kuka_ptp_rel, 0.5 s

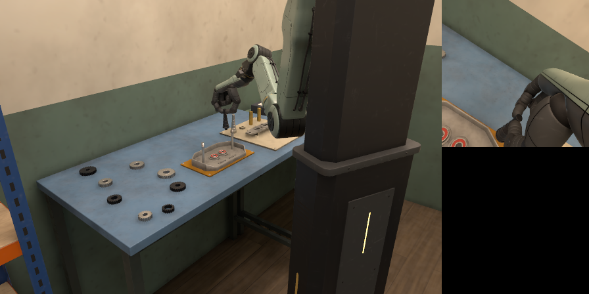R joints 15 9 110 29 -92 -31, 570 -10 143, -5 12 -99, 90 44 0, 0, tips 22 41 128, 25 67 131, 8 54 76, -13 52 68. Torso joints 778. Base. Camera -642 552 593, 83 -37 -40, -42 -91 -2

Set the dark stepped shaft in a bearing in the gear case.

PTP_REL {A1 -8.41, A2 -12.59, A3 7.79, A4 -3.26, A5 7.63, A6 3.81}
